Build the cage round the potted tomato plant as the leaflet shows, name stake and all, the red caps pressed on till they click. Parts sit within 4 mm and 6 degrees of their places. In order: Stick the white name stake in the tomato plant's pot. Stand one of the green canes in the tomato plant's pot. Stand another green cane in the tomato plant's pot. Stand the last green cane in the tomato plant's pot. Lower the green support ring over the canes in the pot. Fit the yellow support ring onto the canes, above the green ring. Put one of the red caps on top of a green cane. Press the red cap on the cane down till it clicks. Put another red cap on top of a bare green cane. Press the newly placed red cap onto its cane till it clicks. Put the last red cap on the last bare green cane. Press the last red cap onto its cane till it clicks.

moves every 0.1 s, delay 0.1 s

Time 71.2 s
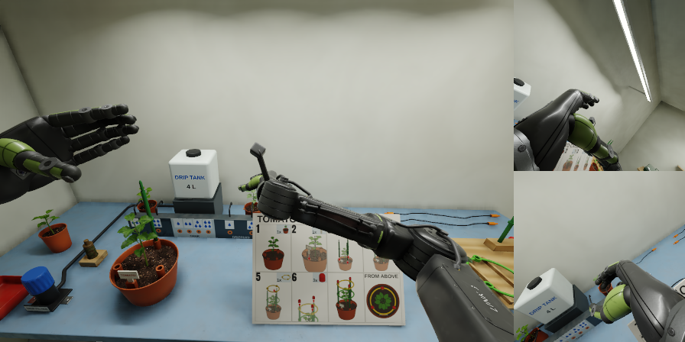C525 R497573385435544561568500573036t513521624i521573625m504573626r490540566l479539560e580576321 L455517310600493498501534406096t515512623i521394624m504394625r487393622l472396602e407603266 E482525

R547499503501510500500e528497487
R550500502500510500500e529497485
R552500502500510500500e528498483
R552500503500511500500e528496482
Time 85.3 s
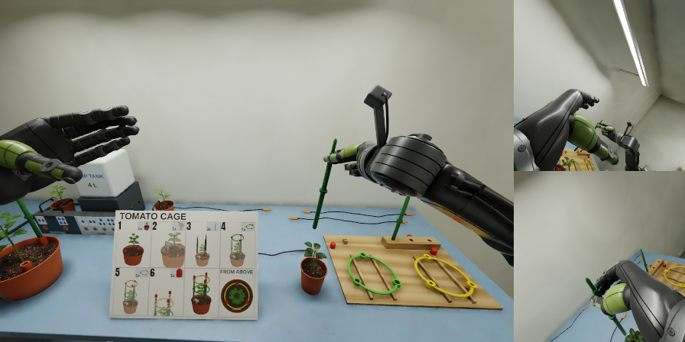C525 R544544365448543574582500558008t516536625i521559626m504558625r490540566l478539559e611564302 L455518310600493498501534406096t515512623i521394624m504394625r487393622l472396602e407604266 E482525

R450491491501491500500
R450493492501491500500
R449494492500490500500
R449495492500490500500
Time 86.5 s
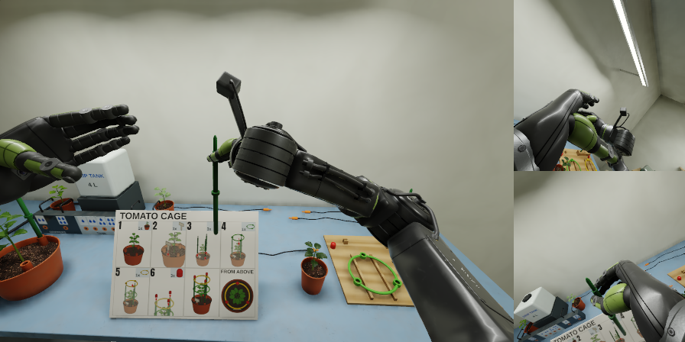C525 R476541356423543548552500585008t516536625i521559626m504558625r490540566l478539559e563560327 L455518310600493498501534406096t515512623i521394624m504394625r487393622l472396602e407604266 E482525

R449508495500491500500e467503502
R449509495500491500500e468503500
R449511495500491501500e467505498
R452513496500491501500e470508497
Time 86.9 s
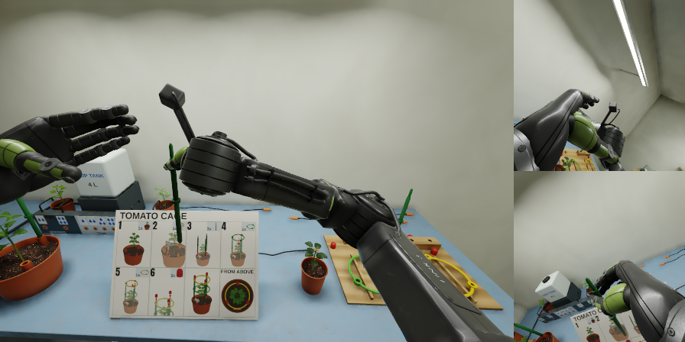C525 R453545354417543537541500591008t516536625i521559626m504558625r490540566l478539559e548561328 L455517310600493498501534406096t515512623i521394624m504394625r487393622l472396602e407603266 E482525

R456512497500492500500e472506496
R467509497500494500500
R479506498501496501500
R491503499
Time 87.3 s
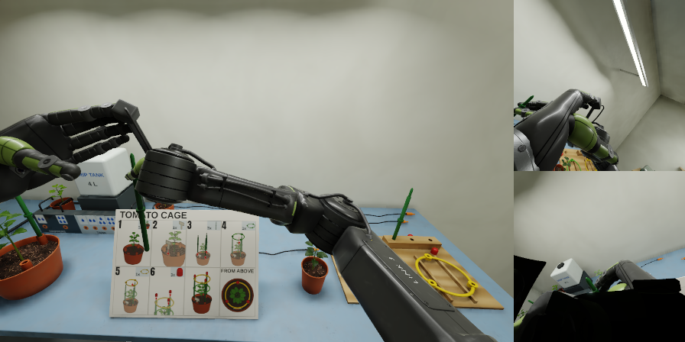C525 R434550352414543527530500595008t516536625i521559626m504558625r490540566l478539559e536562326 L455517310600493498501534406096t515512623i521394624m504394625r487393622l472396602e408603266 E482525

hold
hold
hold
hold
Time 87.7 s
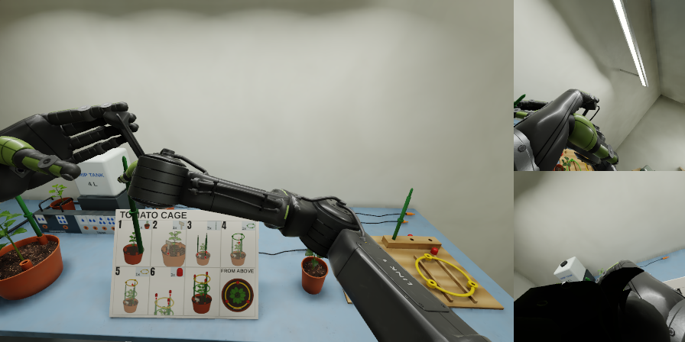C525 R431551352413542526528500596008t516536625i521559626m504558625r490540566l478539559e534563325 L455517310600493498501534406096t515512623i521394624m504394625r487393622l472396602e407603266 E482525

hold
R503499500
R504499500
hold
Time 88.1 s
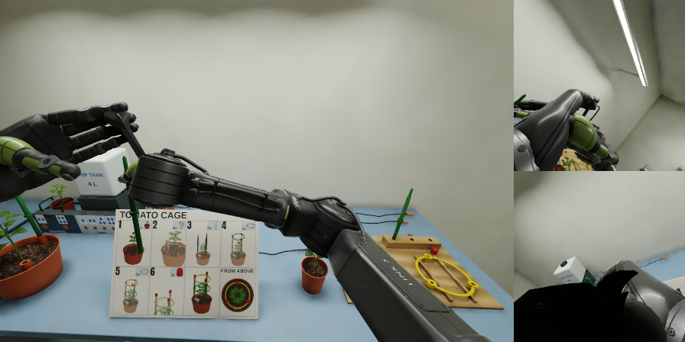C525 R432551352413542526528500596008t516536625i521559626m504558625r490540566l478539559e534563326 L455517310600493498501534406096t515512623i521394624m504394625r487393622l472396602e408603266 E482525

hold
hold
hold
B501504500
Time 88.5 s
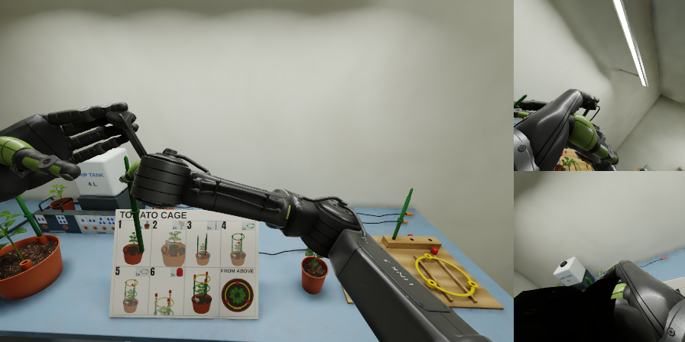C525 R432551353413542526528500596008t516536625i521559626m504558625r490540566l478539559e535563326 L455517310600493498501534406096t515512623i521394624m504394625r487393622l472396602e407603266 E482525

B502511500
B504519500
R497499498500500499500 B506526500
B507533500
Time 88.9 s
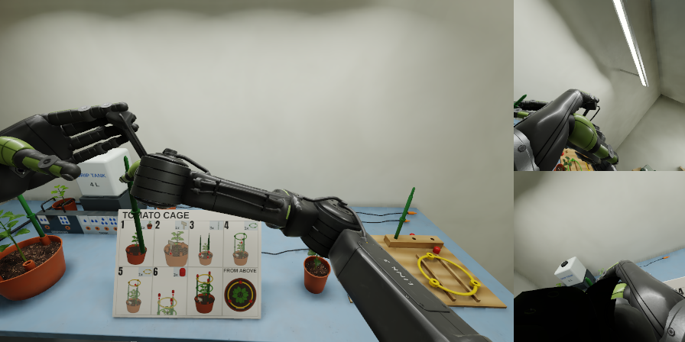C525 R432551353413542526528500596008t516536625i521559626m504558625r490540566l478539559e533563325 L455517310600493498501534406096t515512623i521394624m504394625r487393622l472396602e406603266 E482525

B508540500
B509545500
B510549500
B511553501
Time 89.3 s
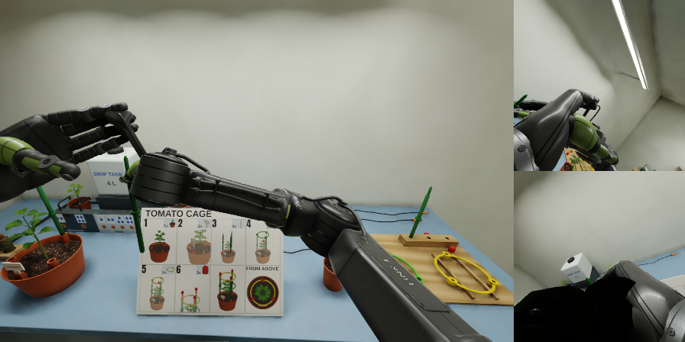C525 R432551352413543526528500596008t516536625i521559626m504558625r490540566l478539559e534563325 L455517310600493498501534406096t515512623i521394624m504394625r487393622l472396602e407603266 E482525

B512557501
B513560500
B513562500
R500499499 B513563500
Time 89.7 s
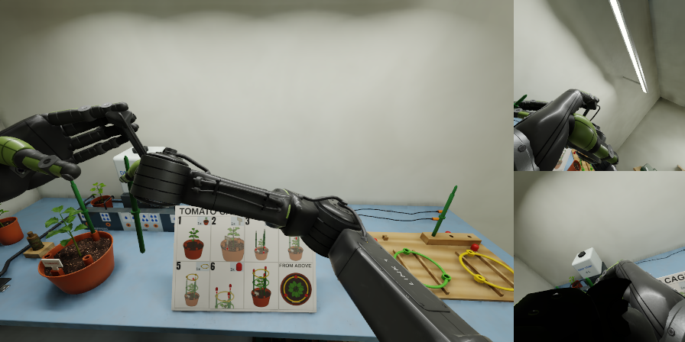C525 R432551353413543526528500596008t516536625i521559626m504558625r490540566l478539559e534563326 L455517310600493498501534406096t515512623i521394624m504394625r487393622l472396602e407603266 E482525

B512562500
B512561500
B512559501
B512556501
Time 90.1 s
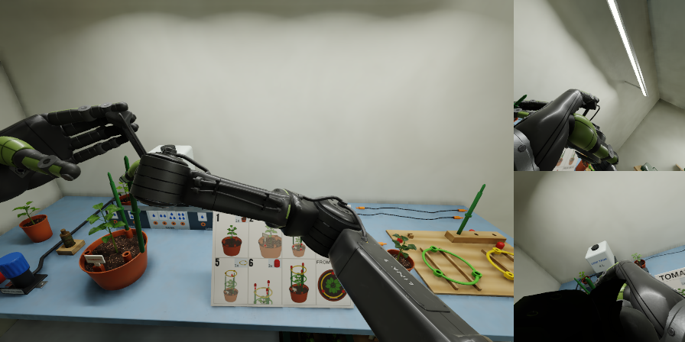C525 R432551353413543526528500596008t516536625i521559626m504558625r490540566l478539559e535563326 L455517310600492498501534406096t515512623i521394624m504394625r487393622l472396602e408603266 E482525

B511552500
B510548500
B509542500
B508537500
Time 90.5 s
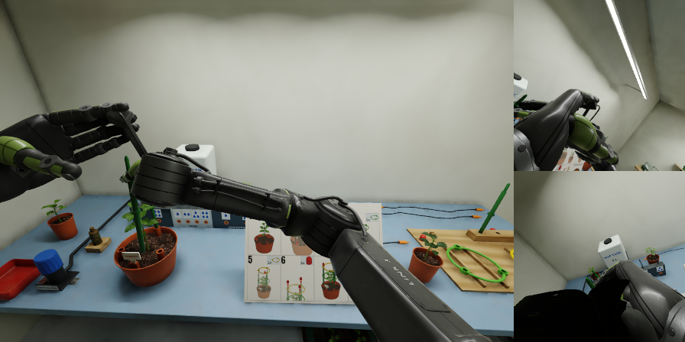C525 R432551353413543526528500596008t516536625i521559626m504558625r490540566l478539559e536563326 L455517310600492498501534406096t515512623i521394624m504394625r487393622l472396602e408603267 E482525

B506530500
B505523500
B504516500
B502510500
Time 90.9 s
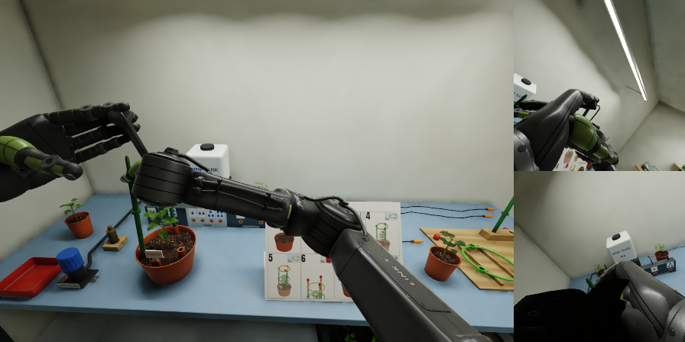C525 R433551353413543526528500596008t516536625i521559626m504558625r490540566l478539559e536563326 L456517310600492498501534406096t515512623i521394624m504394625r487393622l472396602e409603267 E482525

hold
hold
hold
hold
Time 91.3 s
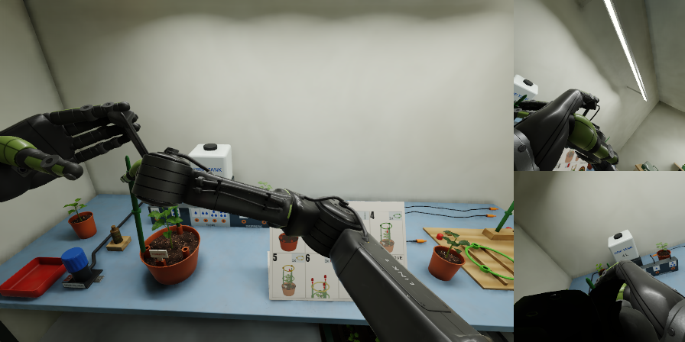C525 R433551353413543526528500596008t516536625i521559626m504558625r490540566l478539559e536563326 L456517310600493498501534406096t515512623i521394624m504394625r487393622l472396602e408603267 E482525

hold
R495501503 L500499499
R491504508
R483509514
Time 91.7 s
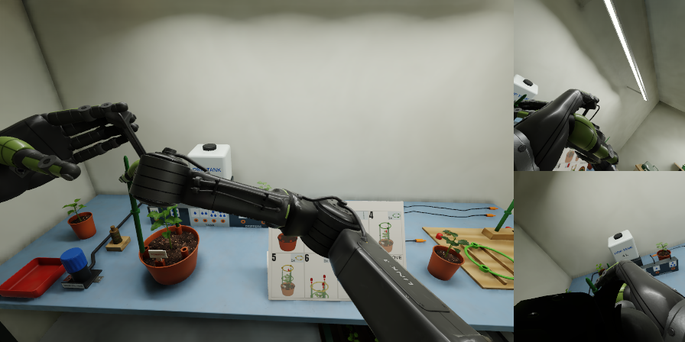C525 R431551353413543526528500596008t516536625i521559626m504558625r490540566l478539559e534563325 L455517310600493498501534406096t515512623i521394624m504394625r487393622l472396602e407603267 E482525

R476513519 L502499499
R471517523
R470520525500500501500e474503491
R473521523e479496492
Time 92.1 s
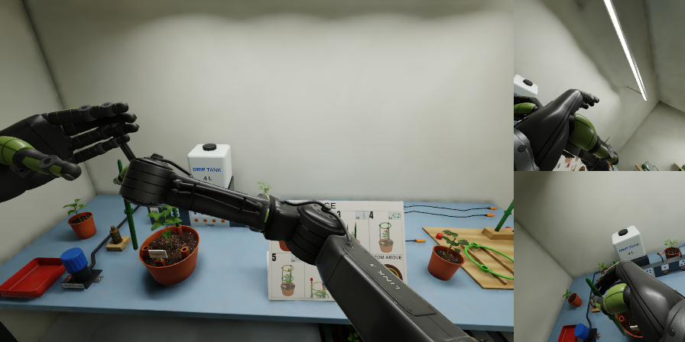C525 R421557361413543525528500596008t516536625i521559626m504558625r490540566l478539559e526565323 L455517310600493498501534406096t515512623i521394624m504394625r487393622l472396602e407603267 E482525

R480518519e483489494
R488512513e488491495
R495505507e493493497
Re496495499
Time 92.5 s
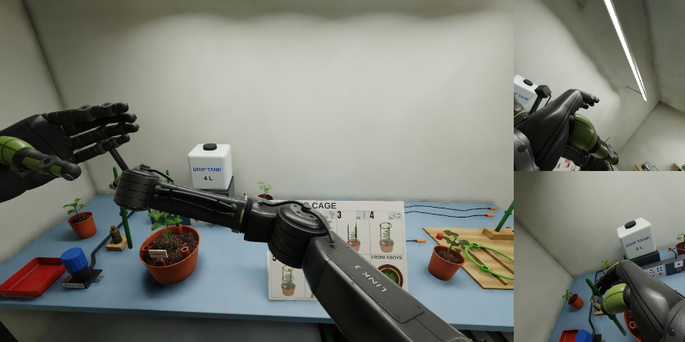C525 R411566370413543525528500596008t516536625i521559626m504558625r490540566l478539559e519563320 L455517310600493498501534406096t515512623i521394624m504394625r487393622l472396602e408603266 E482525

hold
hold
hold
R501499500
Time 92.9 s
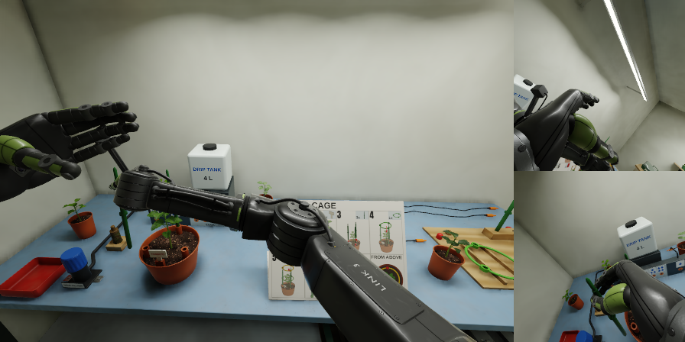C525 R411566371413542525528500596008t516536625i521559626m504558625r490540566l478539559e519561320 L455516310600493498501534406096t515512623i521394624m504394625r487393622l472396602e408603267 E482525

hold
hold
hold
hold
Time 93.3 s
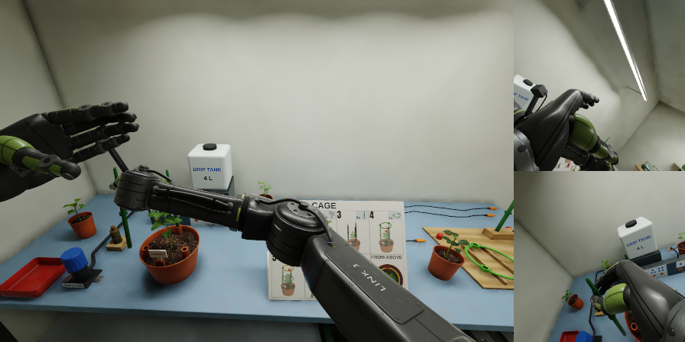C525 R411566371413542525528500596008t516536625i521559626m504558625r490540566l478539559e519561320 L455517310600493498501534406096t515512623i521394624m504394625r487393622l472396602e408603267 E482525

R505501500501500499500
R508503502502500498500e504497503
R510506505504500496500
R511506506505500496500
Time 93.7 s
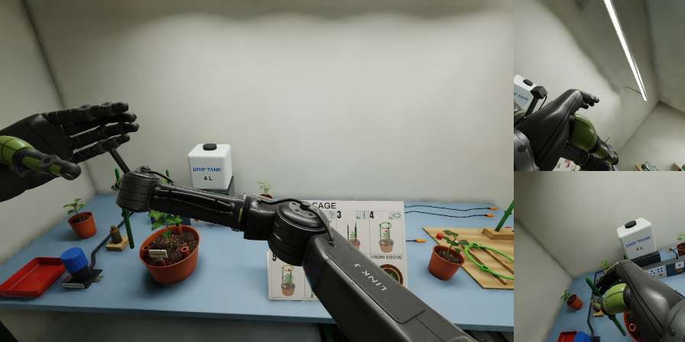C525 R412567371414543526528498596008t516536625i521559626m504558625r490540566l478539559e520561320 L455517310600493498501534406096t515512623i521394624m504394625r487393622l472396602e408603267 E482525

R508505504503500497500
R505501501502500499500
R503499500
hold
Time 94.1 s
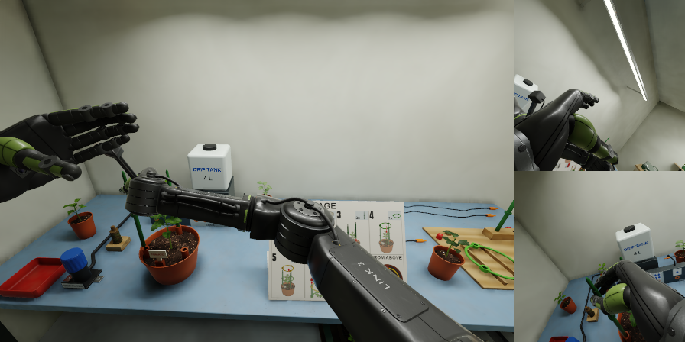C525 R414570373416546528528492596008t516536625i521559626m504558625r490540566l478539559e522561321 L455517310600493498501534406096t515512623i521394624m504394625r487393622l472396602e408603266 E482525

hold
hold
hold
hold
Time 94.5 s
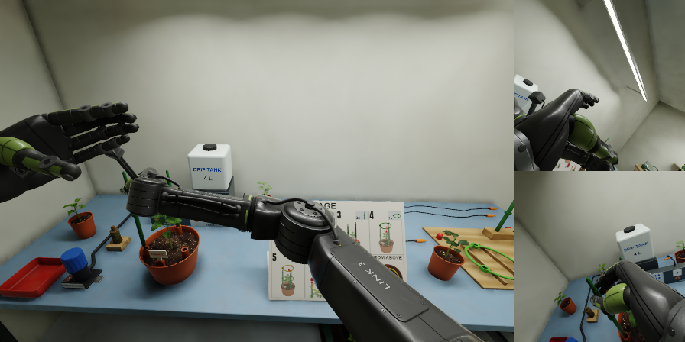C525 R415570373416546528528492596008t516536625i521559626m504558625r490540566l478539559e522562321 L455517310600493498501534406096t515512623i521394624m504394625r487393622l472396602e408603266 E482525

hold
hold
hold
R501502499
